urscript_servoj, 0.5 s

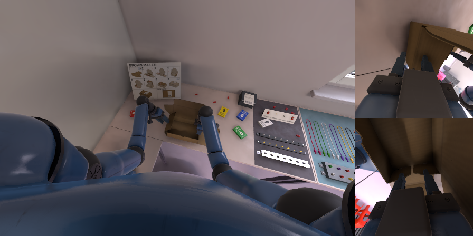R joints -18 12 90 0 -101 -66, 486 -82 81, 0 0 -100, 99 -10 0, 50. L joints 10 13 86 32 -105 -8, 499 172 101, -4 -53 -85, -7 -84 53, 44. Torso joints 712. Base. Camera 95 12 872, 50 8 -86, 17 -99 0
servoj([-0.3205, 0.2020, 1.5646, -0.0054, -1.7651, -1.1506]) # right
rq_move(119) # right
servoj([0.1716, 0.2196, 1.4954, 0.5625, -1.8239, -0.1379]) # left
rq_move(136) # left
set_torso([0.712])
set_base([0.000, 0.000, 0.0000])

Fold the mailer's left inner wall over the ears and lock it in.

servoj([-0.3177, 0.2014, 1.5494, -0.0016, -1.7537, -1.1518]) # right
rq_move(118) # right
servoj([-0.0003, 0.1802, 1.5274, 0.4039, -1.7173, -0.0225]) # left
set_base([0.000, 0.000, 0.0001])
